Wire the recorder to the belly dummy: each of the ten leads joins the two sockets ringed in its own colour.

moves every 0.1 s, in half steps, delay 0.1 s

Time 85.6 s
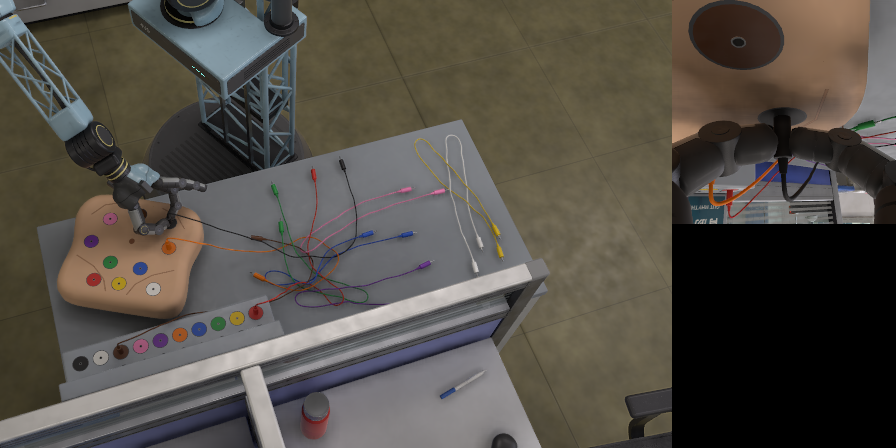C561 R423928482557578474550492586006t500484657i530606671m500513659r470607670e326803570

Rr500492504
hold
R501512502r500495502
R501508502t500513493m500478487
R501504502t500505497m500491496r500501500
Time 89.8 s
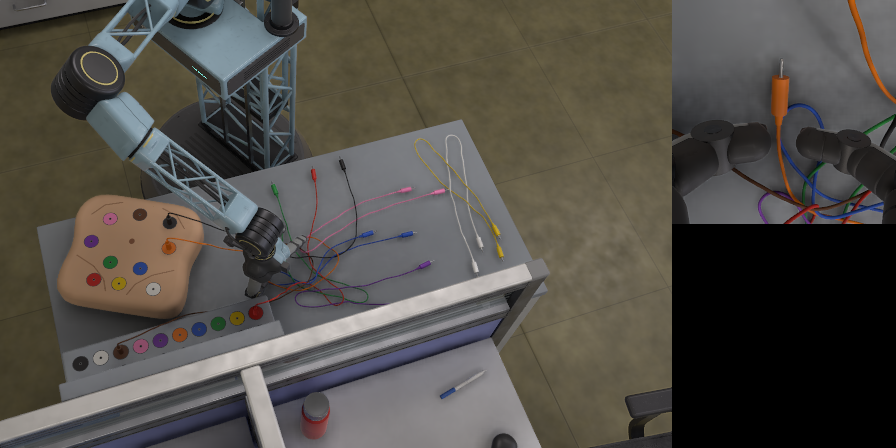C561 R483946454504600507546491588016t500479658i530624657m500518660r470625657e394820501

R479514510
R481520509500502500500
R491522505
R500516503
R500506500
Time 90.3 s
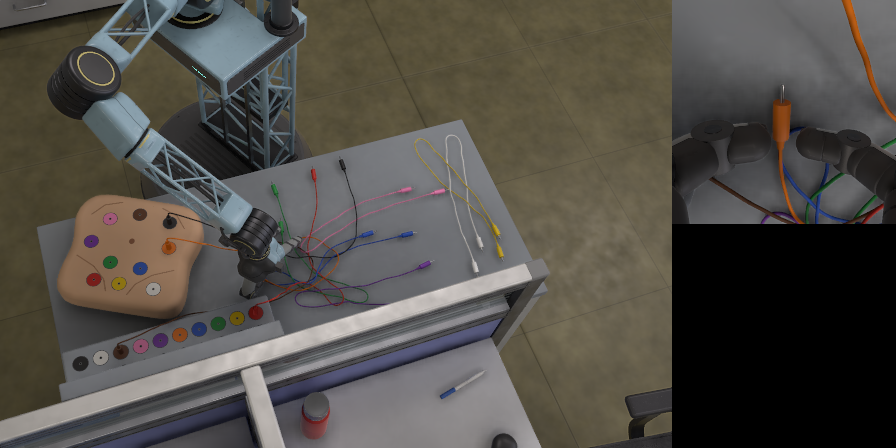C561 R480950456504600507548491588016t500479658i530624657m500518660r470625657e392821501

hold
Rt500502500m500499500
Rt500505500m500495500
hold
Rt500504500m500495500
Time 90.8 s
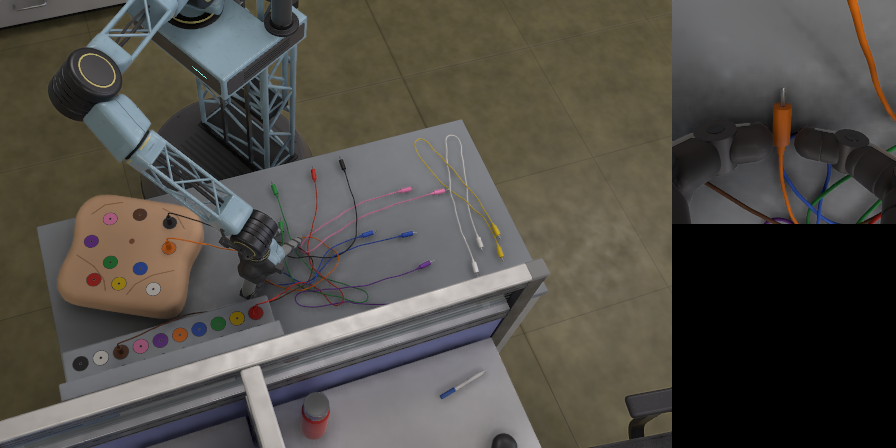C561 R480950455504600507548491588010t500482658i530624657m500515660r470625657e392821501

Rt500504500m500495500
Rt500504500m500495500
Rt500499499m500499499
Rt500500498i500497503m500497497r500497503
Ri500494506r500494505
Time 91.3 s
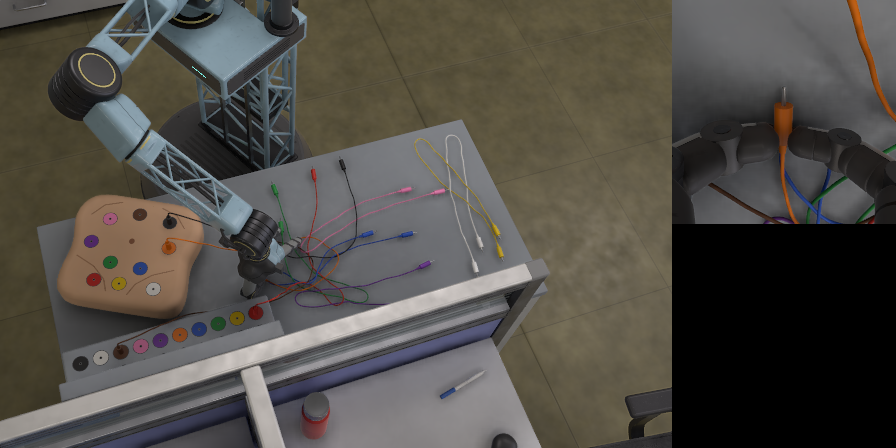C561 R480950455504600507548491588006t500484658i530624658m500512660r470624657e392821501

R494500502t500503499i500493506m500496499r500492507
R487500503i500493505r500493506
R481502503i500496503r500493505
R481504503i500498501m500496498r500496503
R487508503
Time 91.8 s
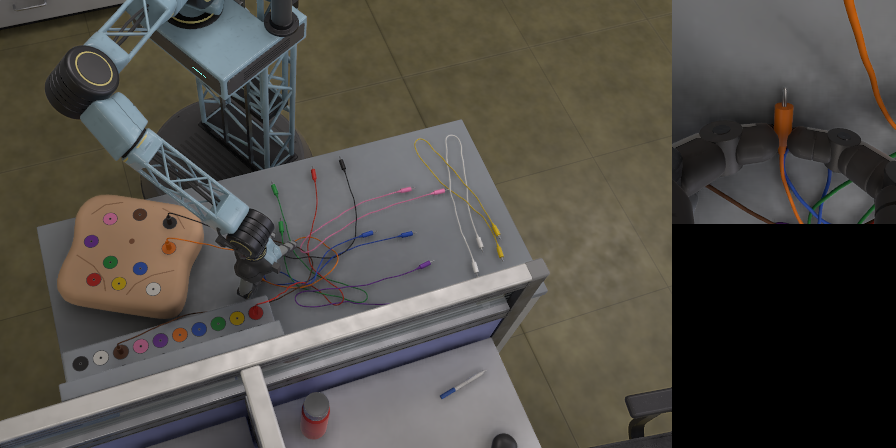C561 R477950456504600507548492588005t500484658i530611668m500512660r470614666e390820502

R494512502r500496502
R497512503
hold
Rr500494504
hold
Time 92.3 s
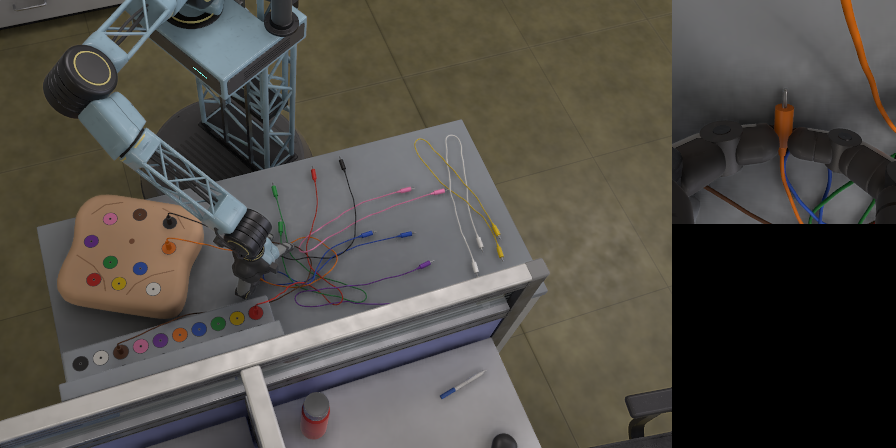C561 R477951456505600507548491588005t500484657i530609670m500513659r470610668e390821502

hold
hold
R496498501t500503499m500494498r500499501e496502501
R493482501t500507497m500488495e491494505
R493466501t500509495i500505497m500485492r500498501
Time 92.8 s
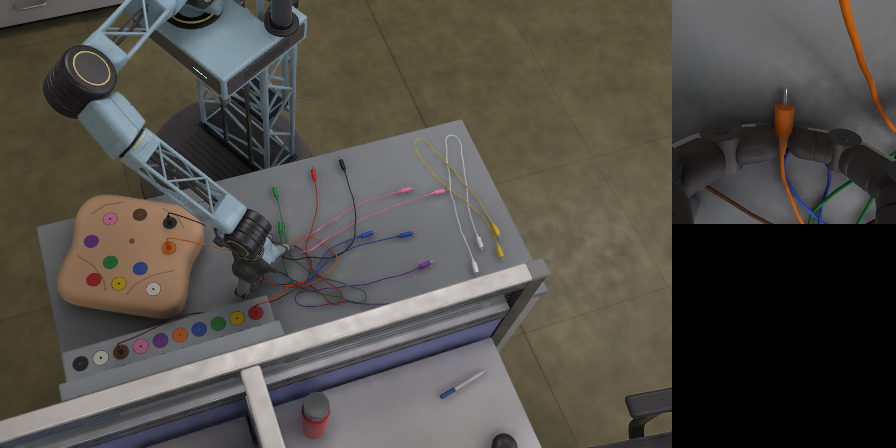C561 R476950456504600508548491587005t500484658i530608670m500512660r470607670e389820502

R496454501i500504497m500484491
R497456500t500510494i500502498m500483490r500498501
R496464498r500496502
R497478497t500511494i500495503m500482489r500495503
R499490498i500492505r500495503
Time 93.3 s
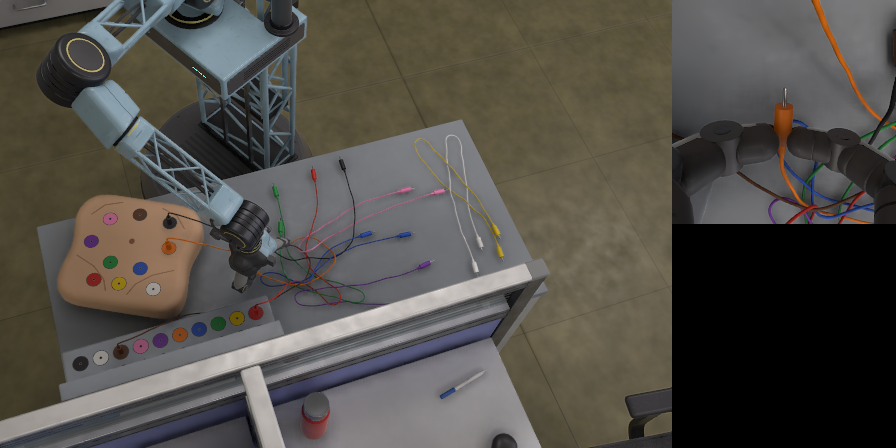C561 R475940456504600507548492588005t500484658i530610668m500512660r470603673e387814505

Rt500512493i500492505m500481488r500495502
Ri500493504
Rr500497501
Ri500496502r500497501
hold
R500488500
R500472500i500497501r500499501
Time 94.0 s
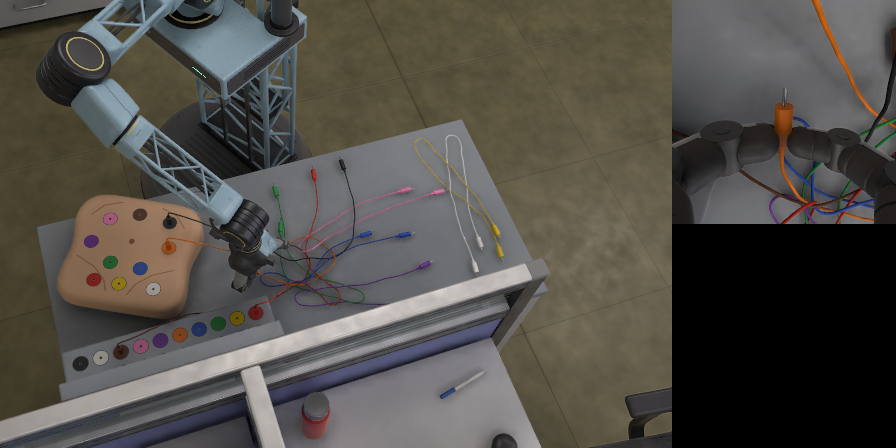C561 R475940456504600507548491588005t500485658i530599675m500512660r470595676e387814505

R500446500e493474514
R498424501e490464519
R496408495499500498500i500498501e485456526
R491402489499502496500e479454531
R481404474494504487500e457464539
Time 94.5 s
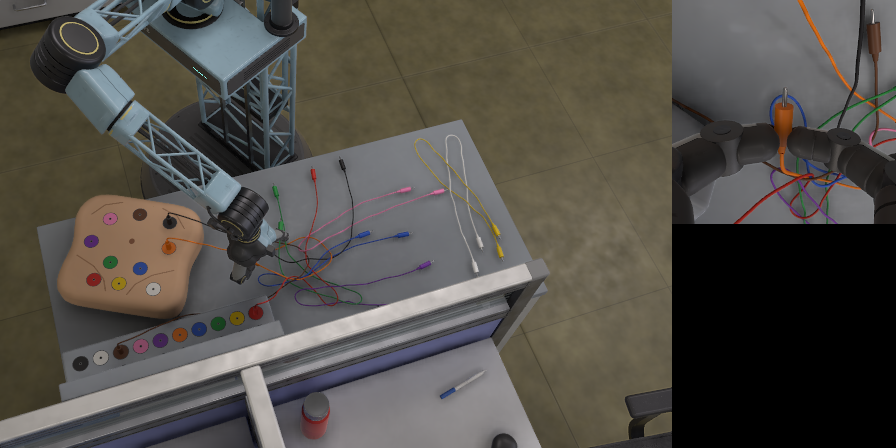C561 R475923455505600506548492588005t500485658i530596676m500512660r470595676e384804511

R469408458489504478500e434478546
R451424431484506469500e411504547
R436446405480508464500e401536541
R423470387477510461500e400564534
R418488381477510461500e406586526
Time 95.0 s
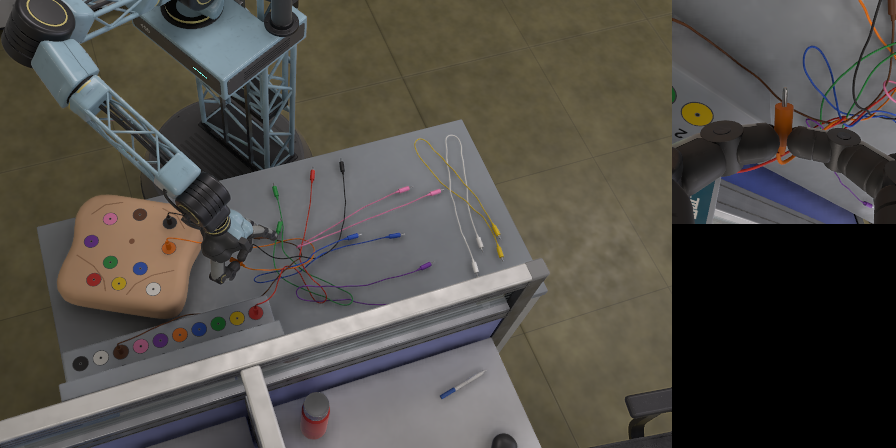C561 R467904441524597496550491586005t500485658i530595676m500512660r470595676e368804519

R418498381477508461500e416602519
R418506381477506464500e430614513
R426514390477506467500e443620510
R437524406478504469500
R459544440481504472500
